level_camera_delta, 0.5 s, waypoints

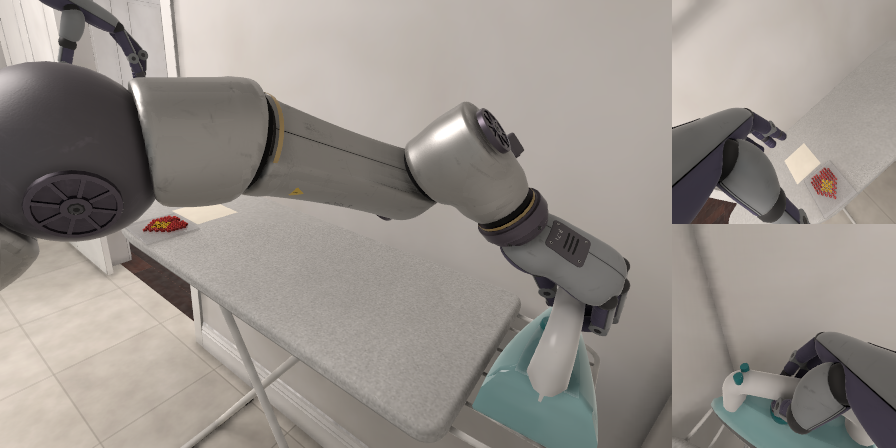R 292 245 373, 33 84 42, 79 0 -62, 7, tips 16 41 135, 24 70 137, 5 59 138, -12 56 131. L -408 52 706, 0 100 0, -74 0 -67, 106, tips 17 12 136, 28 -115 137, 6 -116 138, -18 -116 134. Camera 1246, 3 40 92, 100 -7 0

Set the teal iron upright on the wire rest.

R499521499500500500493t506533484i498477491m500486493r500500500 L500500500
